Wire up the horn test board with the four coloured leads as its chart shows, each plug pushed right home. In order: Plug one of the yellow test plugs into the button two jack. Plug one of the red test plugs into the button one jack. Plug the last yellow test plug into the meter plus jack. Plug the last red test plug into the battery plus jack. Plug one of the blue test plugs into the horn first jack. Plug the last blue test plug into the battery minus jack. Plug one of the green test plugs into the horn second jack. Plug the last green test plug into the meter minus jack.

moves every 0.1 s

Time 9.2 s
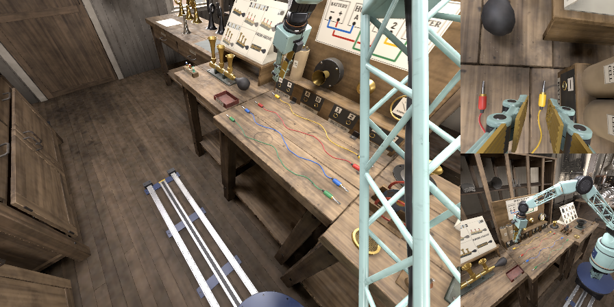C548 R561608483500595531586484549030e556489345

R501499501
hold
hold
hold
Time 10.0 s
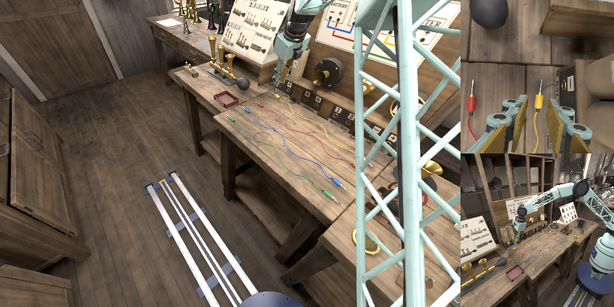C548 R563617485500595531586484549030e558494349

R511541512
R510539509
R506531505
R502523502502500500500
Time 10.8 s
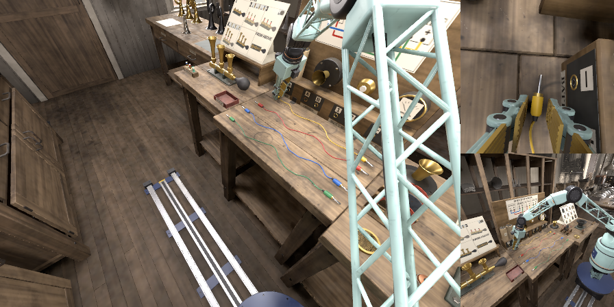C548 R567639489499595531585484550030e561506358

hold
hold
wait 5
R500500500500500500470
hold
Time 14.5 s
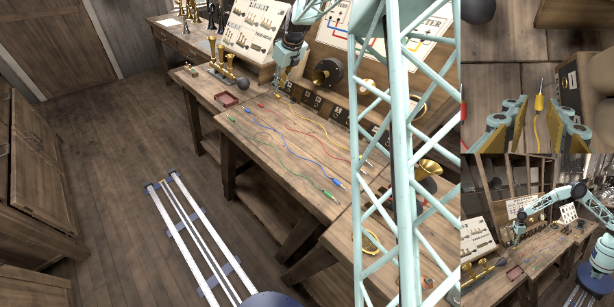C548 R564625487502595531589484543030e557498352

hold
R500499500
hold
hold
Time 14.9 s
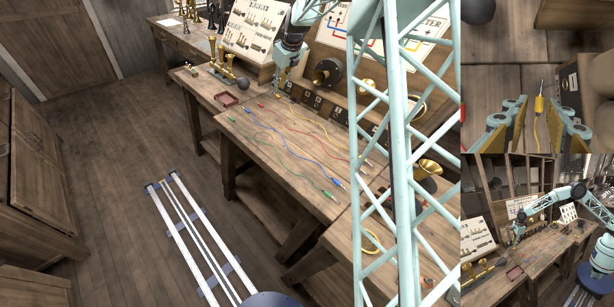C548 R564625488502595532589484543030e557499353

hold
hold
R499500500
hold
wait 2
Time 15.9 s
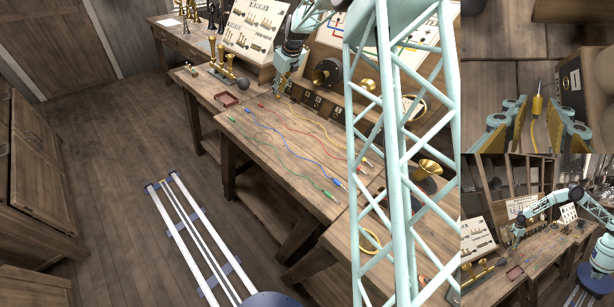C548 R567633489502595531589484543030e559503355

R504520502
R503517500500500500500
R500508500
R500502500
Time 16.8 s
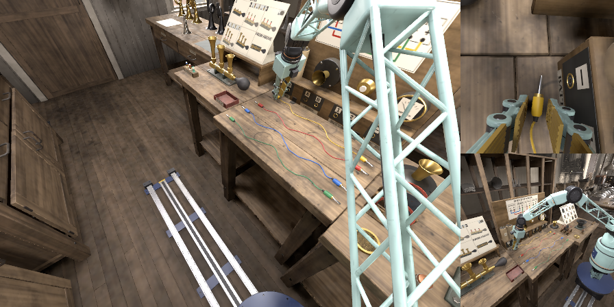C548 R567639490501595531589484544028e560506358

hold
hold
hold
R500498500500501500500
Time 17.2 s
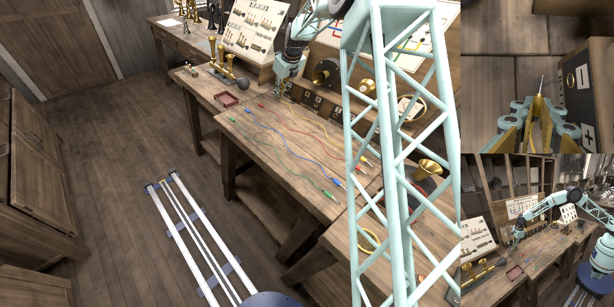C548 R567639490501595531589484544011e560506358

R501490499500505500500
R502482497500509500500
R506478487500513500500
R508483483500512500500
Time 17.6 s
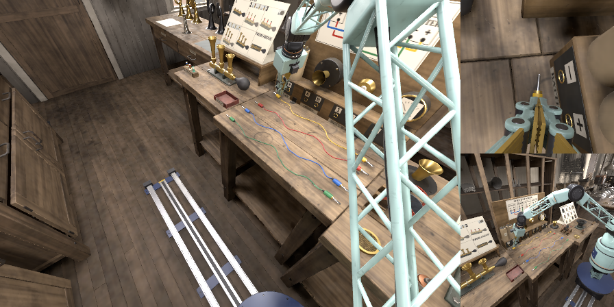C548 R568633489504595531592485535000e559502355

R505493489500507500500
R501500498499502500500
hold
hold
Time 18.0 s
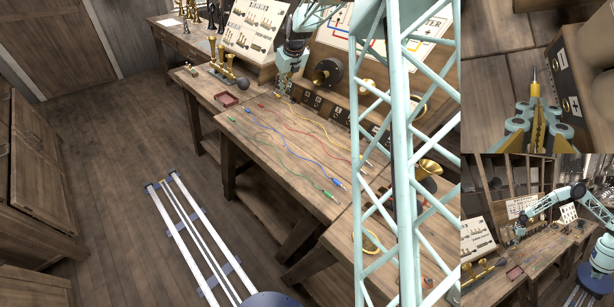C548 R570630485506595531595485527000e559499353

hold
R497501504501496501530
R495502508503492501500
R494504510504490502500
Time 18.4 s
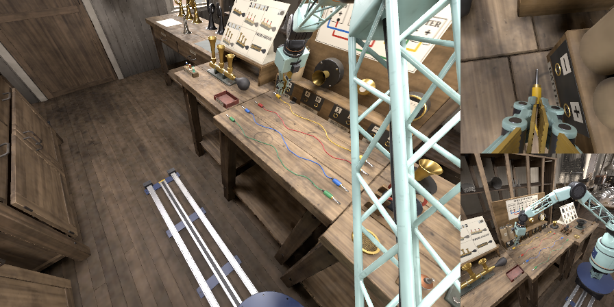C548 R569631486504595532594485532009e559499353

R494506509504490503500
R496509507503493502500
R498513504502496501500
R500515502
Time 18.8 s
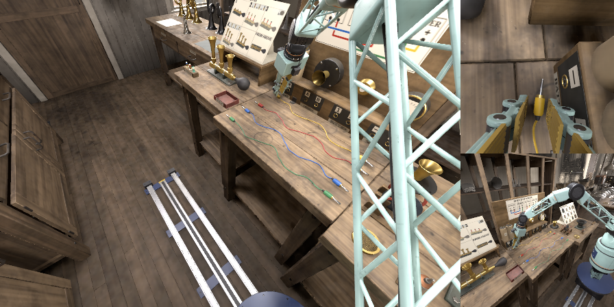C548 R567635489498593536590486541030e561502355

R502514502
R501510501
R500507500500500501500
R498504499499500503500
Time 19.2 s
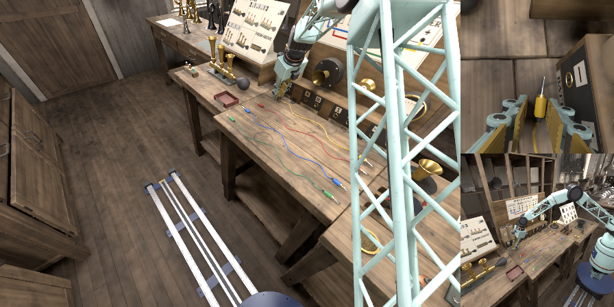C548 R567639490498593536590486541030e561504356

R497502498498500505500
R496501498497500506500
R495501498497500507500
hold
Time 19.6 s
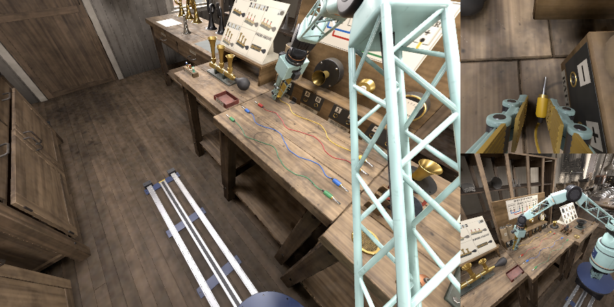C548 R566639489492594533591493542030e564506357

R498502499
hold
hold
hold
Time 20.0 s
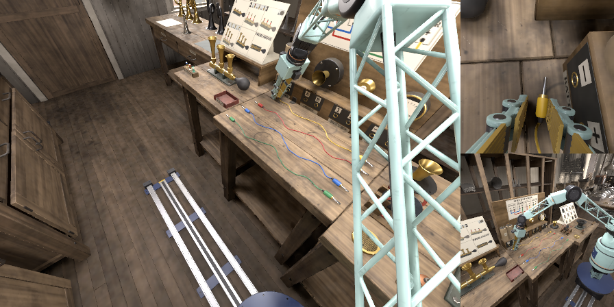C548 R565639489490594533591496542030e564506357

R501503500
R502504501
hold
hold
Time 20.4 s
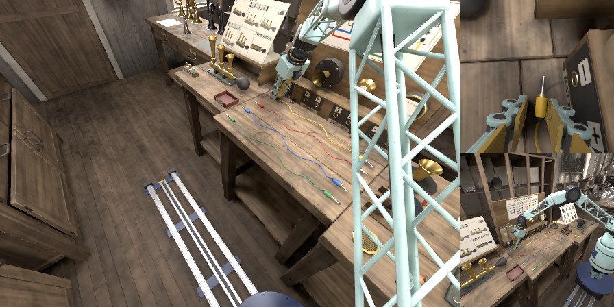C548 R566640489489594532591496542030e565506358

hold
R500501500500500500470
hold
hold
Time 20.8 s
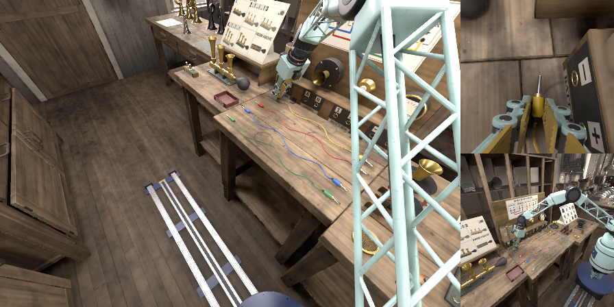C548 R566640489489594532591497542017e565507358

hold
hold
hold
R500494500500502500500
R501482499500506500500
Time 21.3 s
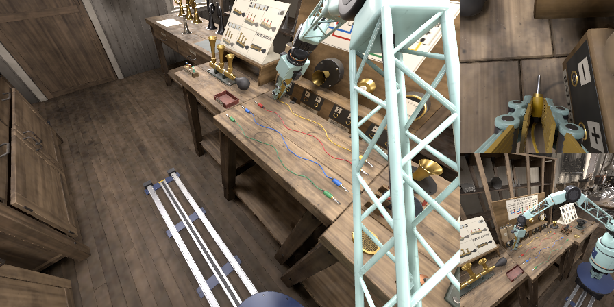C548 R566640489489594532591496541016e565506357

R504473493500511500500
R510474482500515500500
R516482471500517500500
R521489461499518500500
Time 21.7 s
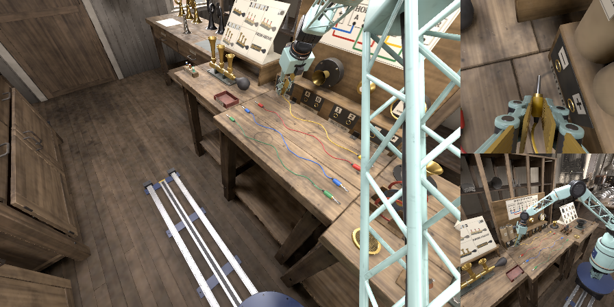C548 R570630482495593535598497521016e564495349

R524494457498518500500
R525497456498518500500
R526497456497519500500
R527498456497519500500
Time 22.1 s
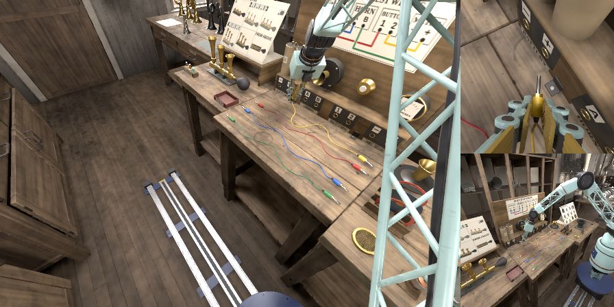C548 R580628464503593536600498494016e565482337

R528499457497519500500
R529500458497519500500
R529500459497519499500
R530501459497518499500
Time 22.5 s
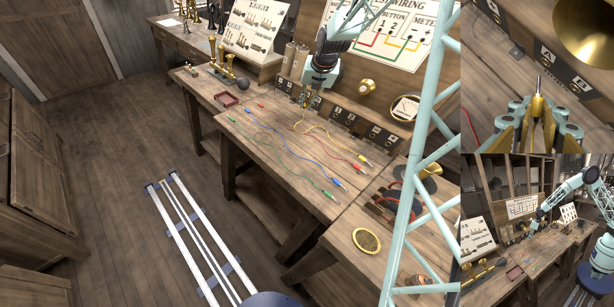C548 R592628446512593534595500467016e568473328

R530500458498519500500
R530500459498519500500
R529500458498519499500
R529501458498519499500
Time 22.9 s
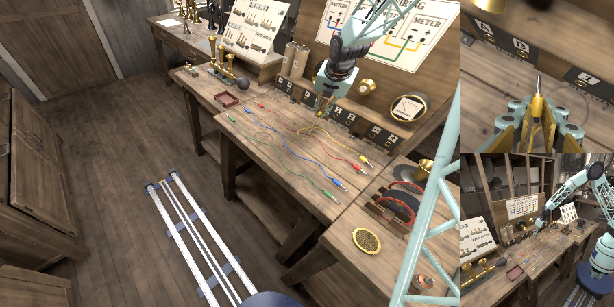C548 R605628428519594529582501443016e571467319

R527501458498518500500
R526501460498518500500
R525502468498516499500
R522504480498511499500
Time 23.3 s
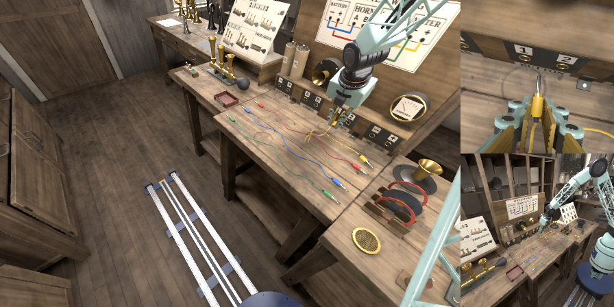C548 R615628411525594524566502425016e574463313

R517505491498507499500
R508503497
R502501500499501499500
R500500501
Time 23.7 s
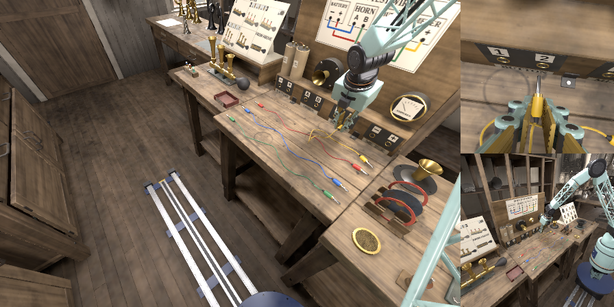C548 R620629409527594521561500421016e576464313

hold
R502500502500501500500
R505501503499505500500
R507501505499506501500
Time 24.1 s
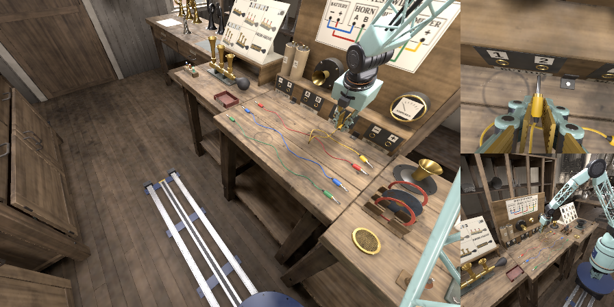C548 R620629409527594520560500420016e576464314

R507500505499503500500
R507499505
R506500505
R507500505
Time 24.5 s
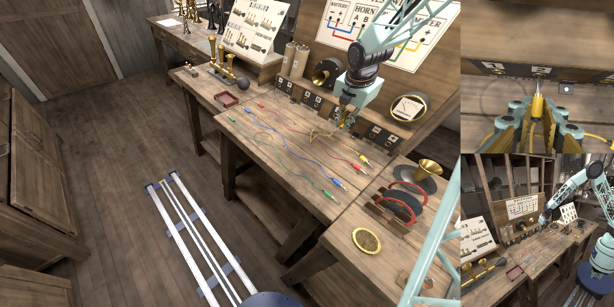C548 R623629412528595518556499417016e578466316

R508500506
R509500507501500500500
R510500508
R511500508
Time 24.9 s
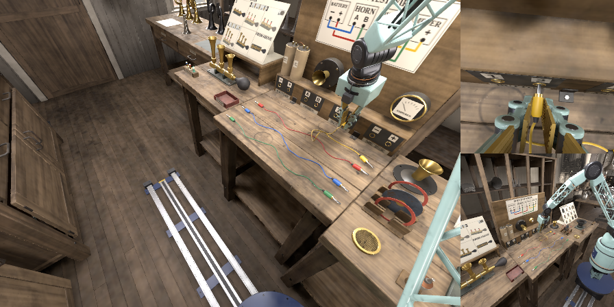C548 R626629414527595518556500417015e580468318

R512500509
R511499508
R511499509
R509499507
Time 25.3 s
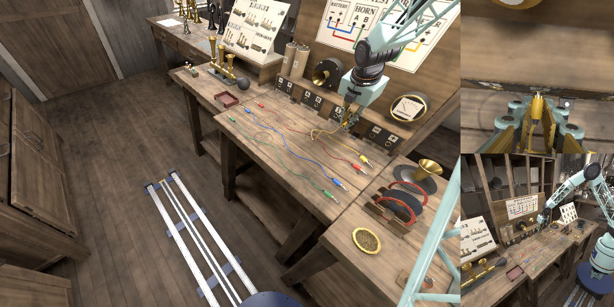C548 R629630416526595519557500418016e582468319

hold
R504499503
R502499501
R501499500
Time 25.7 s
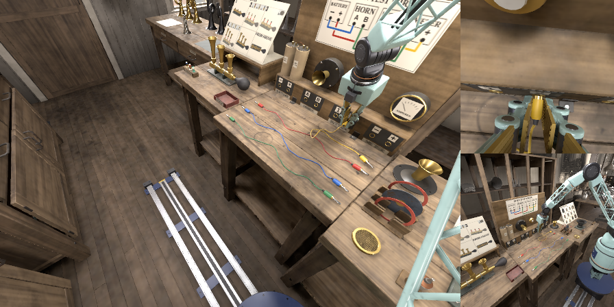C548 R630630416526595518557500418015e581469319

hold
hold
R501499500500501500510
hold
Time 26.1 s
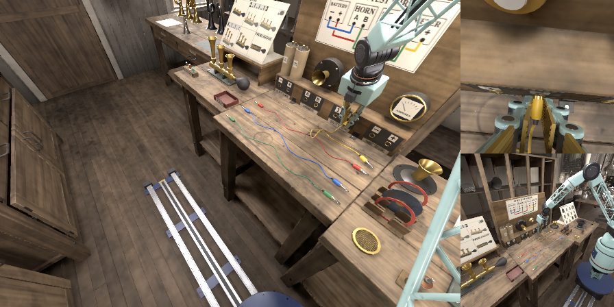C548 R629630416526595518557500418016e581469319

hold
R500499500500501499500
R499500499
R496501498
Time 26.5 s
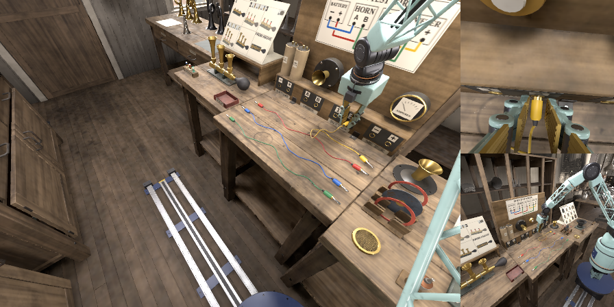C548 R630629416527594518556500417026e581469319

R496501498
hold
hold
hold
R500500500500500500474
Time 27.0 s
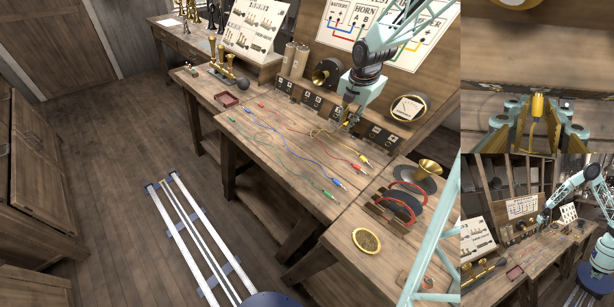C548 R629630416528594518556499417026e580468319

hold
hold
hold
hold
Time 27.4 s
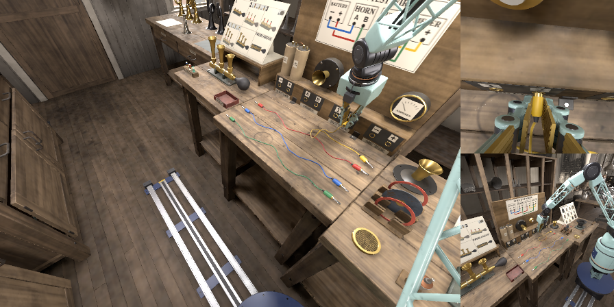C548 R629630416528594518556499417015e580468319

hold
R501500501
R503500503
R505500504
R506500505
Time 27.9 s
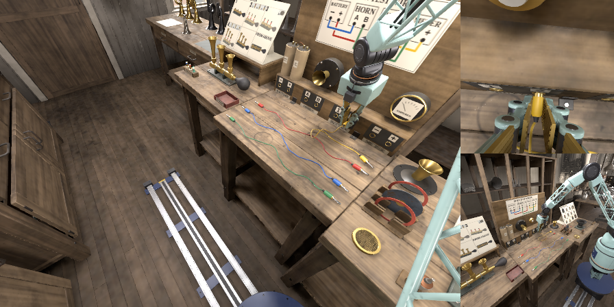C548 R629630416527595517556499417015e581469319

R506500505
R505500505
R504500504
R502500503
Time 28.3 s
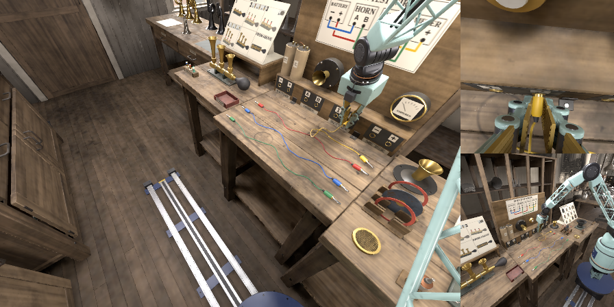C548 R629630416527595517556499417015e581469319

R502500502
R502500502
hold
hold
R502500502501501499514
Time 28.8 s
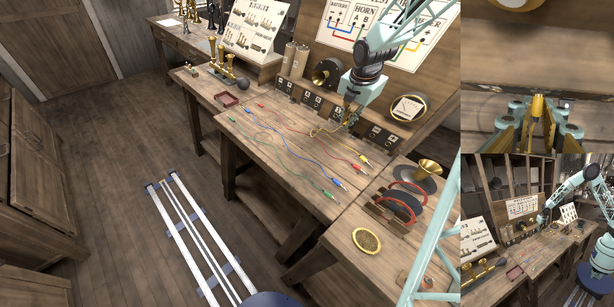C548 R629630416527595518557499418015e581469319

hold
hold
R502500501500500500500
hold
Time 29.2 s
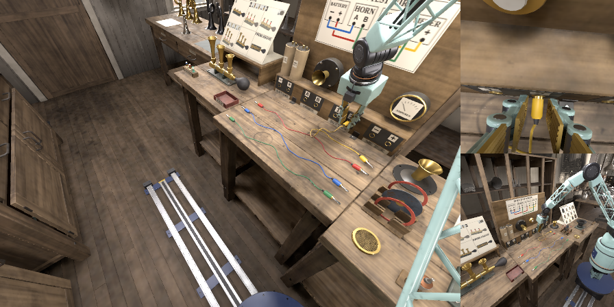C548 R629630416527594518556499417030e581469319

hold
R498493499500502500500
R495482497500506500500
R492474492500510500500
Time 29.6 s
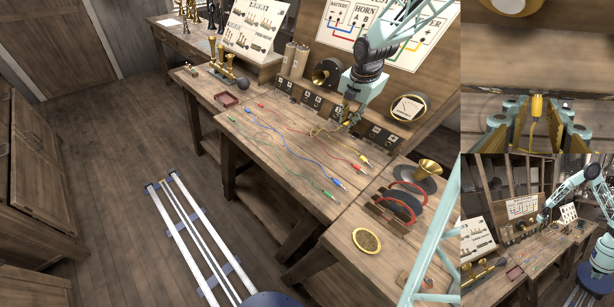C548 R629626416528595517553500415030e580467317

R492475486500514499500
R494483482500517499500
R496491479500519500500
R498499478499519500500
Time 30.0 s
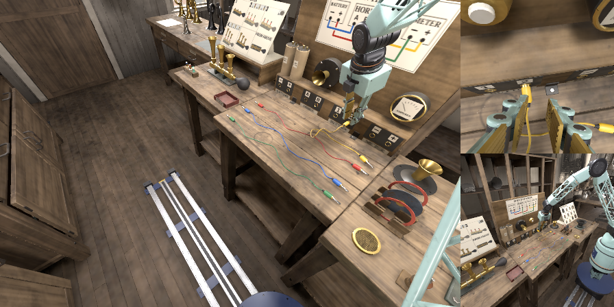C548 R626619410531594513535501406030e576463312

R499502477499519500500
R499502477499519500500
R499502477499519500500
R498503477498519500500
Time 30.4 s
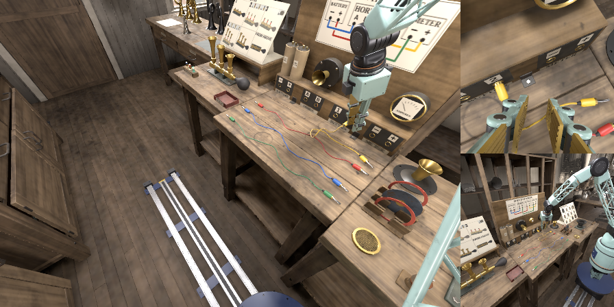C548 R625619400533594504508501400030e574462311

R498504477498519500500
R499504476499519500500
R499504476499519500500
R499504477499518500500
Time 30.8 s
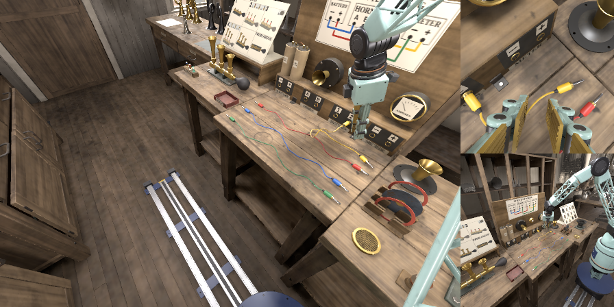C548 R625620390533594494480501402030e575461310

R498505477498518500500
R498505477498519500500
R498506477499519500500
R499506477499519500500
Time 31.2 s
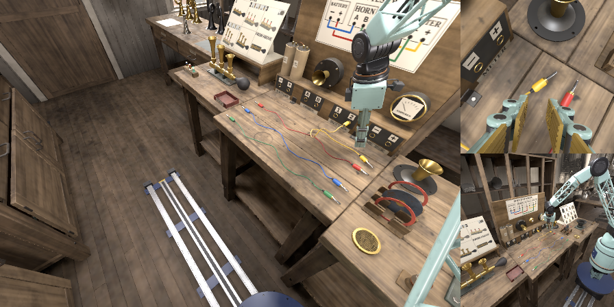C548 R624623379530594484451501413030e576461310

R499505477499519500500
R499506478499518501500
R499506478499517501500
R499504481499514500500
